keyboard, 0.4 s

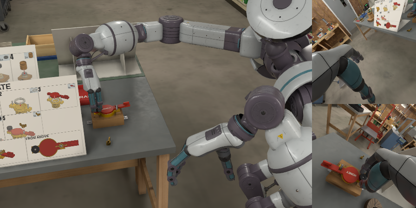R -246 841 1262, 2 100 -1, 25 -2 -97, 18, tips 20 38 153, 33 77 155, 8 76 153. L 120 660 676, 0 100 0, 100 0 1, 119, tips 21 14 152, 30 -130 154, 6 -130 154. Base. Camera 925, 0 55 83, 100 0 0

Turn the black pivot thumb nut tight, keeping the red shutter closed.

R> d1 e35 x15 index 0 -1 0 middle 0 -1 0
